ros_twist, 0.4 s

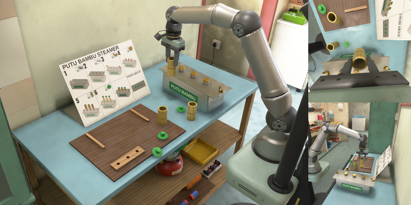R 593 12 234, 0 0 -100, 100 -8 0, 42. Camera -256 1012 896, 57 -59 -57, -71 -70 2

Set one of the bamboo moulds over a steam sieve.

twist: {linear: {x: 0.082, y: -0.249, z: -0.022}, angular: {x: 0.02, y: 0.00, z: -0.42}}
gripper: {position: 0.032}
